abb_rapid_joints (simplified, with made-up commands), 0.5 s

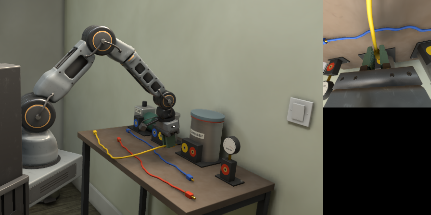R joints 42 33 101 1 34 -4, 438 -336 78, 16 -13 -98, 62 79 -1, 15. Torso joints 546. Base. Camera -789 -758 530, 91 35 -23, 37 -93 8
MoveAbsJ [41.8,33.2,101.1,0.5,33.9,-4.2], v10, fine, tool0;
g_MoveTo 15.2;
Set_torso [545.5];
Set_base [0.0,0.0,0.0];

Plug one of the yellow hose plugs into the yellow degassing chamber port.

MoveAbsJ [41.4,37.7,97.4,2.4,33.4,-10.9], v60, fine, tool0;
g_MoveTo 0.0;
Set_base [0.3,0.0,0.0];
